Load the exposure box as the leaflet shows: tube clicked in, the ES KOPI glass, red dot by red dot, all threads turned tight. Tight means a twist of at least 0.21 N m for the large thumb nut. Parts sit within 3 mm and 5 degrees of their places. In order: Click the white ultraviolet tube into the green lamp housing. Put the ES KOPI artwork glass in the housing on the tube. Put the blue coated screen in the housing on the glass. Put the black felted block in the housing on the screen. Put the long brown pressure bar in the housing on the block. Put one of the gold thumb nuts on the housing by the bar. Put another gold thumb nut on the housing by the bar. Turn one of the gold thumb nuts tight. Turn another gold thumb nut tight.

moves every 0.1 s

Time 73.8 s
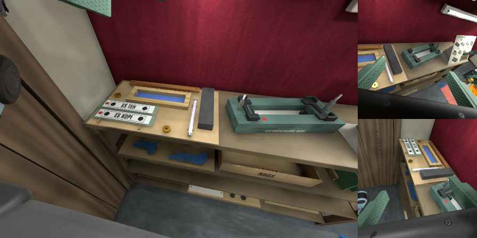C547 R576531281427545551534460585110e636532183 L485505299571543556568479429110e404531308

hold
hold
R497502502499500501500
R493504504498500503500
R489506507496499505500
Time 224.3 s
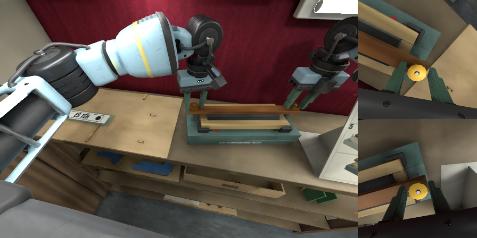C547 R596576338501600501600499503040e614536264 L511578337499600499405499468040e439535314

R501500500499449501500 L500500500501452500500
R500500500500450500500 L500500500501451500500
R500499500500450500500 L500500500500451500500
R500500500499450500500 L500500500500452501500
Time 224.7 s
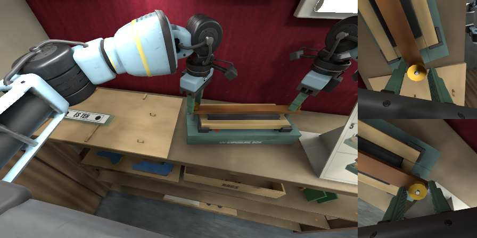C547 R597576338501600501576499565040e614536264 L511578337500600499443499418040e439534314

R500500500499450500500 L500500500500452501500
R500500500500449500500 L500500500500452500500
R500500500500449500500 L500500500501452500500
R500500500499450500500 L500500500501452500500
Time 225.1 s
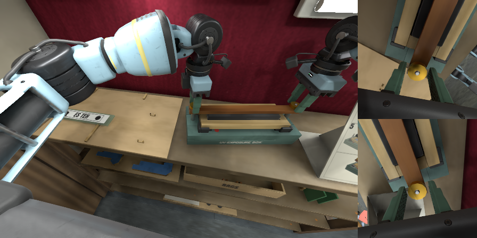C547 R597575338501600501510499599040e615536264 L511578337500600499513499401040e439534314

R500500500499450500500 L500500500500451500500e501495500
R500500500499450501500 L500500500500451500500
R500500500499449501500 L500500500500452500500
R500501500500449500500 L500500500500452501500
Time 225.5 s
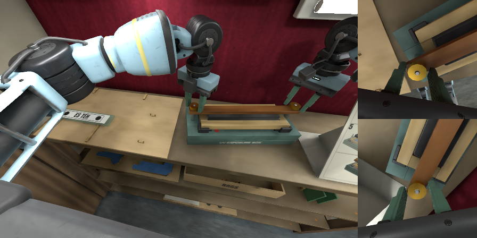C547 R597576338501600500439500579040e614536264 L512578337500600499576499435040e439533314

R500500500500453500500 L500500500500455501500
R500500500500471500500 L500500500500472500500
R500500500500490500500
L500500500500499500500
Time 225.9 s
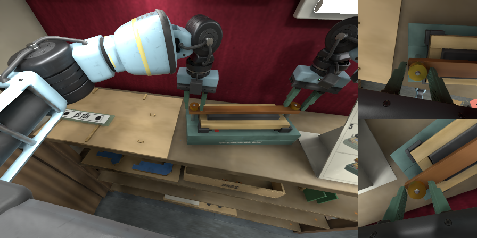C547 R597576338501600501407500536040e615536264 L511578337500600499598500481040e439533314

hold
R500500500500500500480 L500500500500500500480
R500500500500501500500 L500500500500501500500
R499500500500505500500 L500500500500505500500
